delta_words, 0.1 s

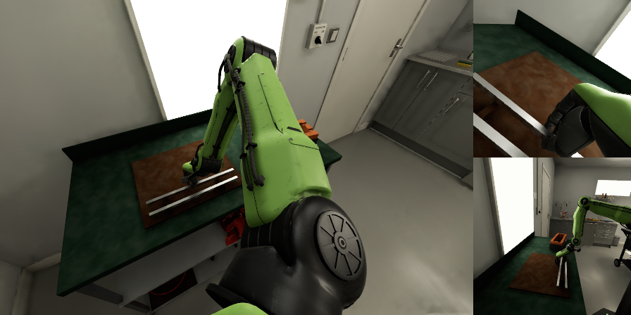R -177 590 443, -10 99 -7, -60 0 80, 7, tips 16 35 125, 22 58 126, 4 56 125, -12 52 122. Base. Head -60 45. Camera 645, 0 71 71, 100 0 0

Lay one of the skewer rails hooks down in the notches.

R up 29 near 1 tipaway 0 close 7t501523491i498489496m500495498r501495498 B500500500
